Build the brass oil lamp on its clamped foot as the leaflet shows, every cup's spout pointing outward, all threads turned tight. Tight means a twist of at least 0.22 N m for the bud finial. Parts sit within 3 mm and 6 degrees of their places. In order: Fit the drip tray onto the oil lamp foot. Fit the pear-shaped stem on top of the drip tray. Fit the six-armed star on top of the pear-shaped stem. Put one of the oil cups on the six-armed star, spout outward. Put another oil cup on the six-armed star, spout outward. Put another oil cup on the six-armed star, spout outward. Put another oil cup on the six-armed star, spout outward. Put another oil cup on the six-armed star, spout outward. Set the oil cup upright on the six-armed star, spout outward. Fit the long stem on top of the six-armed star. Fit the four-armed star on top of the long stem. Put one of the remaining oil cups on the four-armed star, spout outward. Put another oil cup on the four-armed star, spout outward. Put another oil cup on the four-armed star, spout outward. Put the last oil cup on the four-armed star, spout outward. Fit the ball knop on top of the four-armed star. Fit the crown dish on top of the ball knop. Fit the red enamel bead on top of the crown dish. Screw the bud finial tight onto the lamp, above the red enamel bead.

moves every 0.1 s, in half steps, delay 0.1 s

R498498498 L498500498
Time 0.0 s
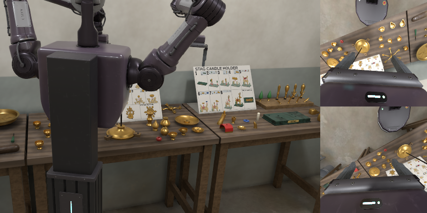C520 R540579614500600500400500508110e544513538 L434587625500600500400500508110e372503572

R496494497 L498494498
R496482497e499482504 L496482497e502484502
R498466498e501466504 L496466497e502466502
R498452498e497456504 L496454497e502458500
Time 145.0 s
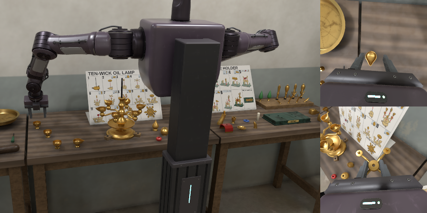C520 R527638694438575522534500594034e632553649 L354669651489593536595500530057e397560575

R434450413500490500500e477486525
R432450414498492499500e465482534
R430450415498492499500e452480547
R429452417500492500500
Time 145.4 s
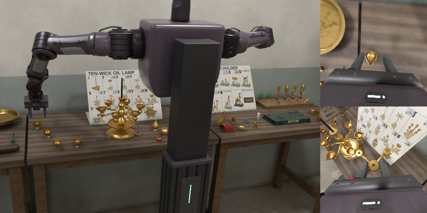C520 R512627675437576518528501596034e628550653 L354669651489593536595500530057e397560574

R427450420500494500500
R424450423
R421450428500502503500
R418448436500508503500e373460549
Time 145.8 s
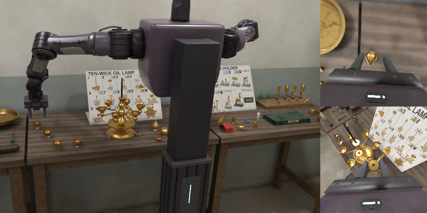C520 R495617658437576516525501597034e613545664 L354669651489593536595500530057e397560574

R415446446500512503500e355448536
R416450456500516503500e356448519
R424454465499518504500
R444464475502516504500
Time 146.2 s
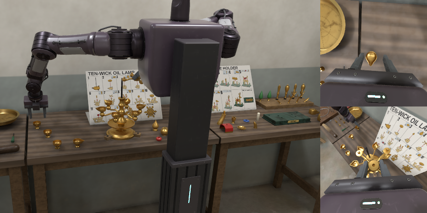C520 R476606648438575523535500594034e583534672 L354669651489593536595500530057e397560575

R467476484500512503500
R489486492
hold
hold
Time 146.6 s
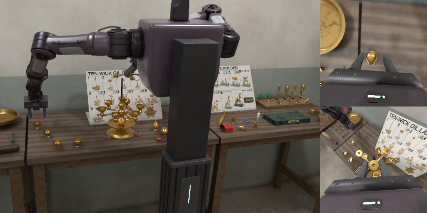C520 R469602645439574527541501591034e568530671 L354669651489593536595500530057e397559574

hold
hold
hold
R501498498
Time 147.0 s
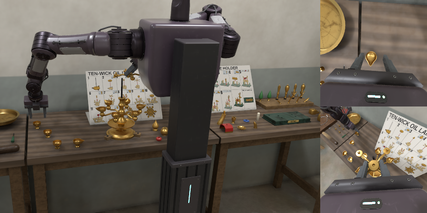C520 R469602645439574527541501591034e568530671 L354669651489593536595500530057e397560574

R501498498
hold
hold
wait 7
R494498505
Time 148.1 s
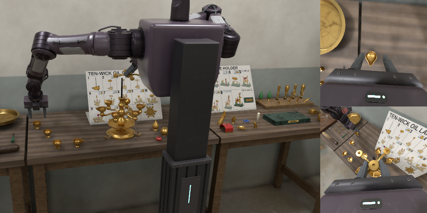C520 R469603645439574527541501591034e567530671 L354669651489593536595500530057e397559574

R481500509502502501500
R472502512
R469502512
R477504511
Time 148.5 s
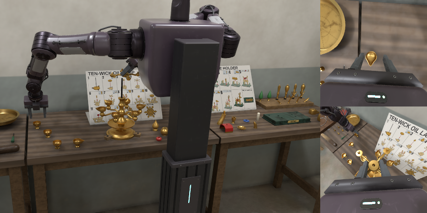C520 R463603648439574528542500591034e564531671 L354669651489593536595500530057e397560574

R489504505
R500504500
R504504498
R504504498
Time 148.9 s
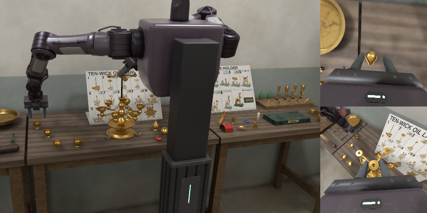C520 R461605649439574528542500591034e562532671 L354669651489593536595500530057e397559574

R504506498
R504508498
R502508497
R504504498
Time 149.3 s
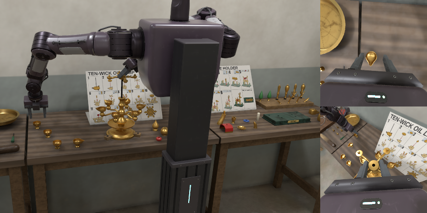C520 R461607649439574528542500591034e562534671 L354669651489593536595500530057e397559574

R504498498500500500500
hold
hold
R503510500
R503526500
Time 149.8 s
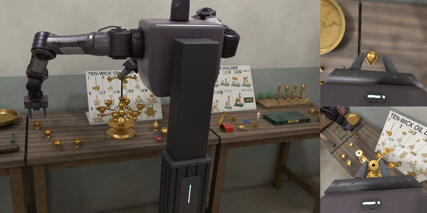C520 R461608649439574528542500591034e562534671 L354669651489593536595500530057e397559574

R504546498e490524503
R504562498e488532503
R503566500e489542505
R504564498e492542504
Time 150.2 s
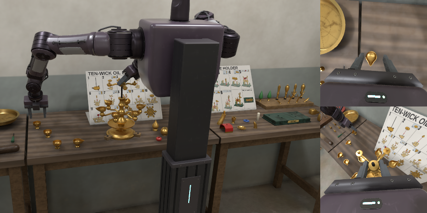C520 R461618649439574528542500591034e560539672 L354669651489593536595500530057e397560574

R504548498e492526501
R504532498
R502518497
R504512498
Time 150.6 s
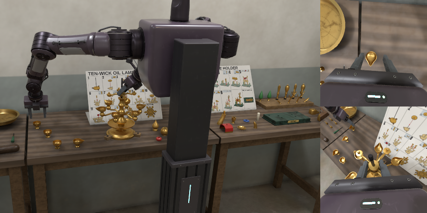C520 R460630649439574528542500591034e558545672 L354669651489593536595500530057e397560574

hold
hold
hold
R501498498500500500510
hold
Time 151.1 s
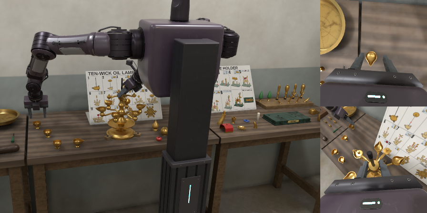C520 R461632649439574528542500591034e558547673 L354669651489593536595500530057e397560574

hold
hold
hold
hold
R511492495 L500504497
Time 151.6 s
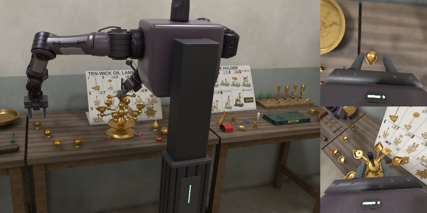C520 R460632649439574528542500591044e558547672 L354669651489593536595500530057e397560574

R521478491 L494516495
R534470490498500499500 L494526495
R550470496497500493500 L497530498
R565478505495500489500 L501530498
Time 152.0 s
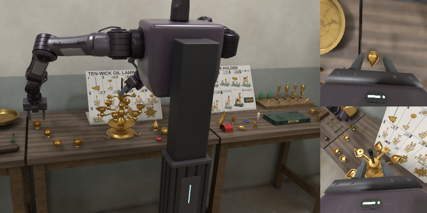C520 R464628648439575527542501591044e561544673 L352673651489593536595500530057e398562576

R578492514493498483500 L501522498
R594508523490496476518 L504512498502500501473
R609528529487496471500e576484498 L503502500
R621546530484494464500
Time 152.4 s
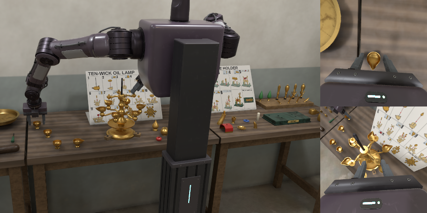C520 R481626651449583523540500591044e575540674 L352679651489593536596500530057e399566579

R627558530484492461500
R625564528485492462500
R623566527485492462500
R613562525487492463500e520506497
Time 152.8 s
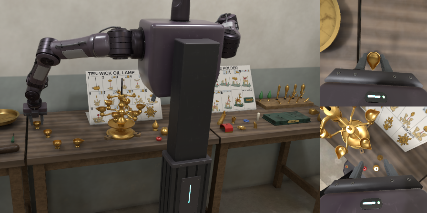C520 R508638657473596510536500593062e591540672 L352679651489593536595500530039e399566579

R596554520491492469500e503504500
R576540515495494476500
R552526510496496485500
R531514505497498490500
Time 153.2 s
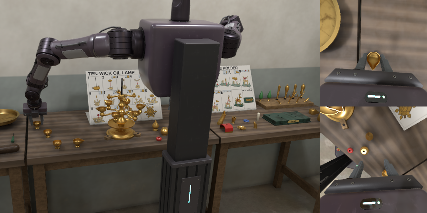C520 R529650662495600501530500595062e594541672 L352679651489593536595500530039e399566579

R513504502
hold
hold
R501500498
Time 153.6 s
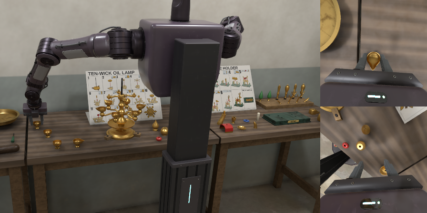C520 R533652663500600500529500596062e595542672 L352679651489592536595500530039e399566579

hold
hold
R501500498
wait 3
R503500500 L507480497
L517458497499506502500
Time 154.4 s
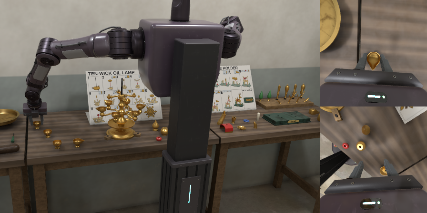C520 R532652663500600500530500596062e594542672 L352679651489592536595500530039e399566579

L542438493500518500500
L570428489500532500500
L597424486498544499500
L618426484498554499500
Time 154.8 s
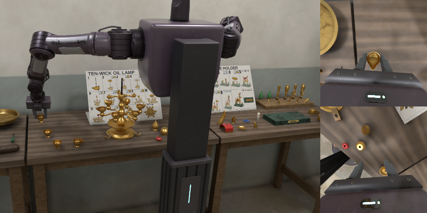C520 R532652663500600500529500596062e594542672 L361667650493592537599501517039e396557569

L626426482500560500500
L629428482498560499500
L629428482498560499500
L629430482498560499500
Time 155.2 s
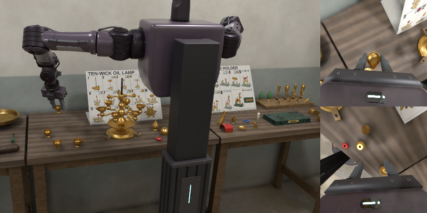C520 R532652663500600500530500596062e594542672 L387651646509593536597501475039e395551555

L628430479498560499500
L628430479498562499500
L628430479498562499500
L626432480498560499500
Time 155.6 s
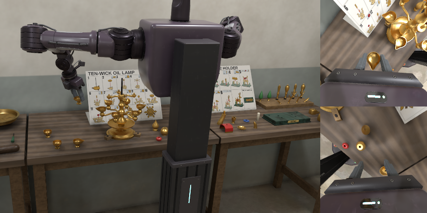C520 R532652663500600500530500596062e594542672 L414636642524593529575501434039e396549551

L612438482498552499500
L594448482498544499500
L569462486500534497500
L546476491500522497500
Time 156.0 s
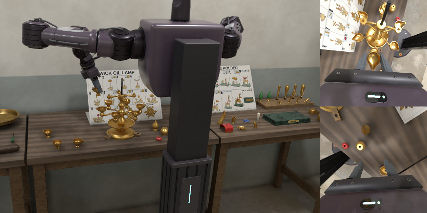C520 R532652663500600500530500596062e594542672 L438623638533593517544501410039e395546556

L524486495500510500500
hold
hold
hold
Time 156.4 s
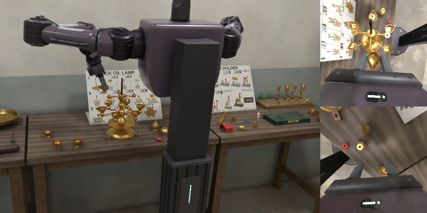C520 R532652663500600500529500596062e594542672 L444620637535593513535500406039e395544558

hold
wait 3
L510500507
L516502516
L519504521
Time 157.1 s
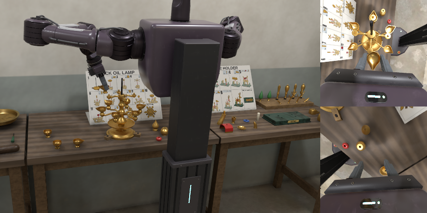C520 R532652663500600500530500596062e594542672 L445620638535593513535500406039e395544559

L521504522
L516506516e505488531
L510506507e503494520
L504506501e503498512
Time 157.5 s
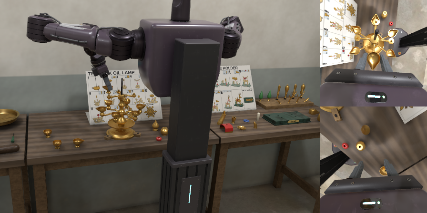C520 R532652663500600500530500596062e594542672 L448622643535593513535500406039e396542566

L501508498e501502508
L501508498
L501510498
L501512498500502500500
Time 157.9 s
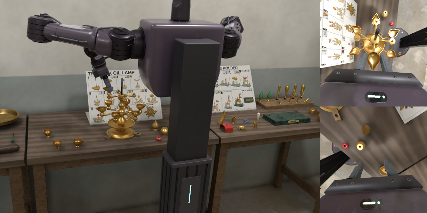C520 R532652663500600500530500596062e594542672 L449624643535593513535500406039e396543567

L501510498
L501506498
hold
hold
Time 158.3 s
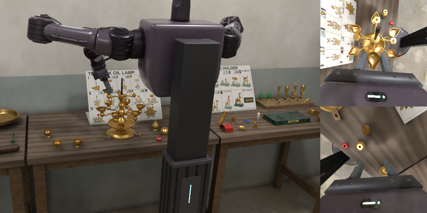C520 R532652663500600500530500596062e594542672 L448626643535593513534500406039e396543567

hold
hold
L502500497
hold
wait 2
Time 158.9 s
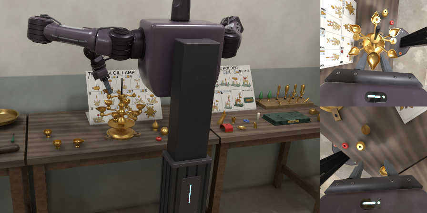C520 R532652663500600500530500596062e594542672 L448626643535593513534500406039e396543567

L502500497500500500510
L501500498500500500509
hold
L501498498
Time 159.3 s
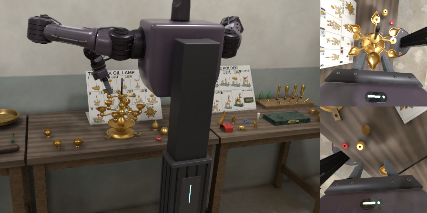C520 R532652663500600500529500596062e594542672 L448626643535593513534500406049e396544567

L500490497
L494476495
L485476489499500502500
L477488484499500504500
